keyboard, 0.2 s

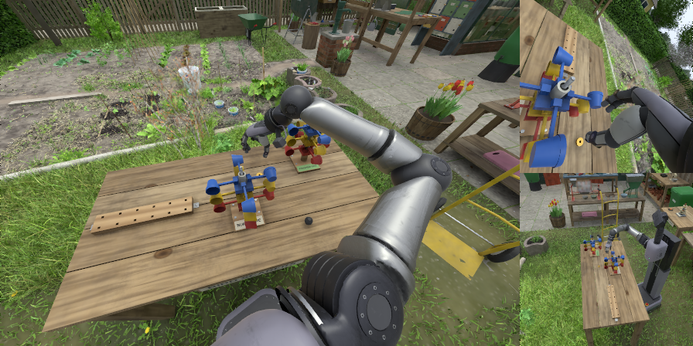R -12 371 400, 1 100 0, -90 0 43, 48, tips 13 9 105, 20 70 105, 5 70 105, -8 34 55. Base. Head -33 50. Camera 646, 0 77 64, 100 0 0

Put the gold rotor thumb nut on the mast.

> d9 f39 w34 q5
